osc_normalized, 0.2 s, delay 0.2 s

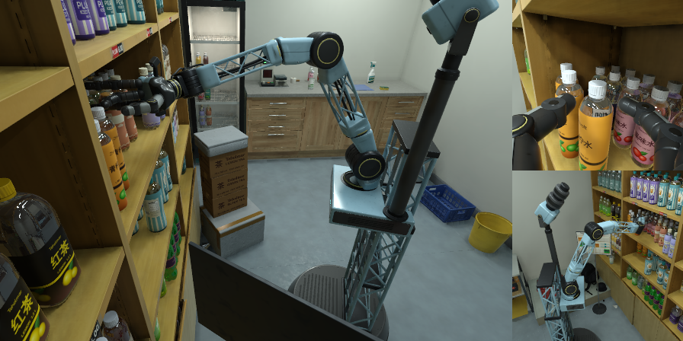R 779 542 1581, 27 96 0, 96 -27 0, 56, tips 0 -41 176, 30 125 157, 0 38 178, -30 124 157. Base. Camera 274 1145 1832, 19 -83 -52, -97 -24 3

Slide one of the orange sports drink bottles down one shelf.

[0.027, 0.083, -0.001, -0.007, 0.002, 0.008, 0.46, 0.000, 0.017, 0.000, 0.000, 0.000, 0.000, 0.000, -0.019, 0.000, 0.000, 0.000, 0.000, 0.000, 0.000, 0.000]
